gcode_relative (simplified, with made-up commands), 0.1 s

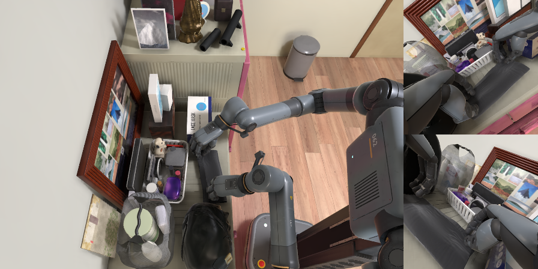R 585 -94 1134, 13 29 -95, 78 56 28, 4, tips 17 37 123, 24 57 124, 6 57 124, -14 58 121. L 479 36 1162, 2 -7 -100, -98 -20 0, 22, tips 17 -30 122, 25 -68 124, 6 -69 124, -14 -68 121. Camera 494 361 2058, 10 -50 -86, -97 -22 2

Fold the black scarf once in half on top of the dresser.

T1 G91 G1 X0.0 Y0.0 Z0.0 A0.0 B0.0 C0.0 S4.1
T2 G91 G1 X10.2 Y1.7 Z-0.2 A-0.6 B3.6 C1.0 S21.8
